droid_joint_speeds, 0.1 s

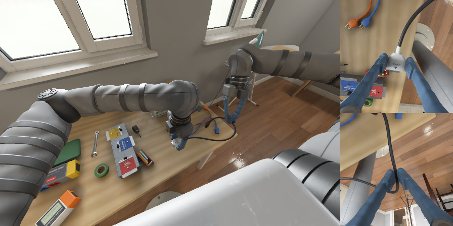R joints 144 77 -144 121 -107 122 -172, 306 -396 218, -37 7 -93, -19 -98 0, 5. L joints 87 -4 -86 109 128 -117 69, 303 -135 179, 0 0 -100, -99 -13 0, 38. Camera 94 -26 625, 63 -22 -75, -33 -94 0

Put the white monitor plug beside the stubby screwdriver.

[-0.28, 0.04, 0.69, 0.20, -0.03, 0.07, 0.47, 1.00, 0.05, 0.14, 0.09, 0.06, 0.14, -0.09, -0.21, 0.77]
